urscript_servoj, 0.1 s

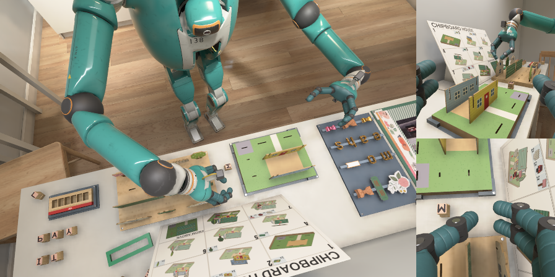R joints 56 50 -32 78 87 -73 41, 593 -204 929, 26 54 -80, 95 -31 10, 16, tips 0 -17 146, 12 16 147, -12 16 147. L joints 38 35 -10 55 139 -79 -11, 552 200 949, 25 -95 18, -97 -26 -4, 105, tips 0 61 146, 12 -61 146, -12 -60 146. Torso joints 482. Base. Camera 651 -266 1524, -33 15 -93, 49 87 -3
servoj([0.9839, 0.8764, -0.5513, 1.3533, 1.5175, -1.2679, 0.7093]) # right
rq_move(223) # right
set_thumb([0.000, -0.017, 0.146]) # right
set_index([0.012, 0.016, 0.147]) # right
set_middle([-0.012, 0.016, 0.147]) # right
servoj([0.6558, 0.6029, -0.1671, 0.9636, 2.4280, -1.3718, -0.1910]) # left
rq_move(43) # left
set_thumb([0.000, 0.061, 0.146]) # left
set_index([0.012, -0.061, 0.146]) # left
set_middle([-0.012, -0.060, 0.146]) # left
set_torso([0.482])
set_base([0.000, 0.000, 0.0000])

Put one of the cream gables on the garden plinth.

servoj([0.9586, 0.9258, -0.4948, 1.2665, 1.5948, -1.3099, 0.5750]) # right
rq_move(224) # right
servoj([0.6564, 0.6026, -0.1672, 0.9622, 2.4281, -1.3725, -0.1913]) # left
set_middle([-0.012, -0.061, 0.146]) # left
